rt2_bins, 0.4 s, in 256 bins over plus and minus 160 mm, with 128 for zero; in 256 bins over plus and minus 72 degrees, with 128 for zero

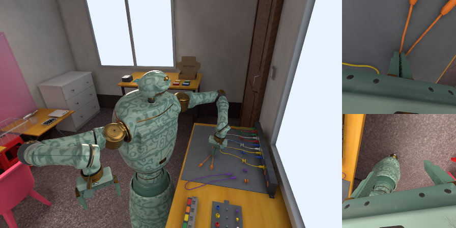R 298 -427 259, 0 1 -100, -36 -93 -1, 110. L 329 298 20, -17 -9 -98, -87 -46 19, 3. Base. Camera 825 -556 860, -63 61 -48, 71 70 -5

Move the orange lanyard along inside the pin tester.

0 128 128 128 128 128 128 0 128 128 128 128 128 128 202 128 128 128
